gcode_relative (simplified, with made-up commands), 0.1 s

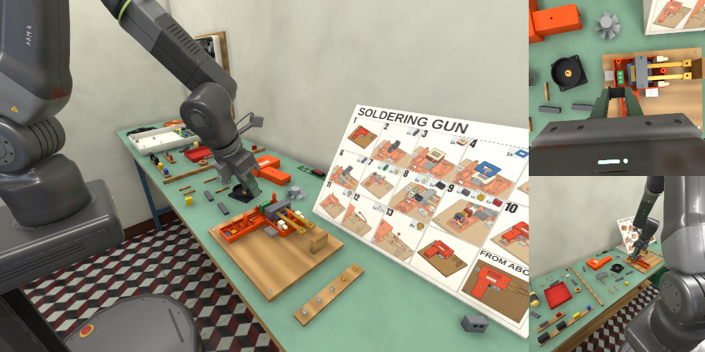R 458 -262 100, 38 1 -93, 3 -100 0, 27. Base. Camera 191 -701 402, 51 72 -47, 80 -60 -5

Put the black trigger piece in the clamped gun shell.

G91 G1 X-4.6 Y-13.0 Z-8.5 A0.2 B0.0 C-0.2 S0.0
